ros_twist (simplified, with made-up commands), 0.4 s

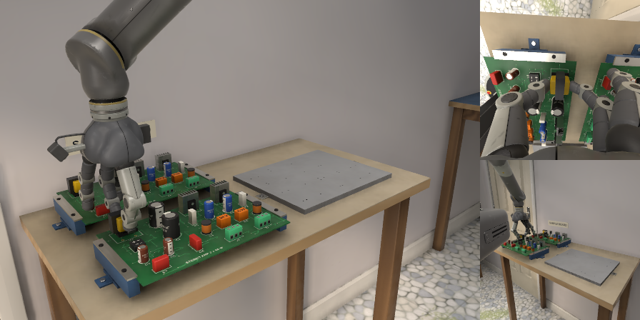R 747 51 65, 0 0 -100, 77 -64 0, 31, tips 0 -29 176, 30 94 176, 0 26 178, -30 95 176. Base. Camera 395 658 404, 21 -92 -34, -98 -21 -2

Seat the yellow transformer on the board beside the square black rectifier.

twist: {linear: {x: -0.004, y: -0.002, z: -0.003}, angular: {x: 0.00, y: 0.00, z: 0.00}}
gripper: {position: 0.016}
thumb: {thumb_x: 0.000, thumb_y: 0.000, thumb_z: 0.000}
index: {index_x: 0.000, index_y: 0.000, index_z: 0.000}
middle: {middle_x: 0.000, middle_y: 0.000, middle_z: 0.000}
ring: {ring_x: 0.000, ring_y: 0.000, ring_z: 0.000}
cmd_vel: {linear: {x: 0.000, y: 0.000}, angular: {z: 0.000}}
